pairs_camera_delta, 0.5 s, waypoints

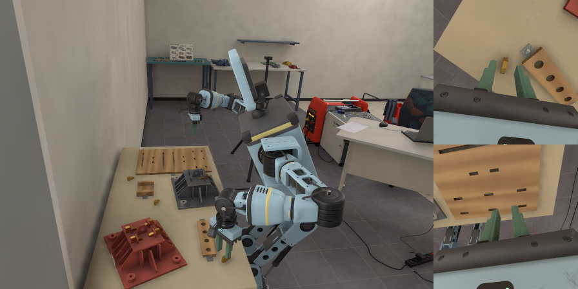R -138 -73 1822, -6 92 39, -25 -39 89, 22. L 25 377 1079, -5 91 40, -68 -33 66, 34. Base. Camera 1677, 5 -92 -40

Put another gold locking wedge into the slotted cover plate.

R: position x=+0 y=+0 z=+0 | L: position x=-2 y=+38 z=+16 rotation rx=-0.1 ry=+0.2 rz=+0.1 | base forward=+0 left=+0 turn_left=+0.0
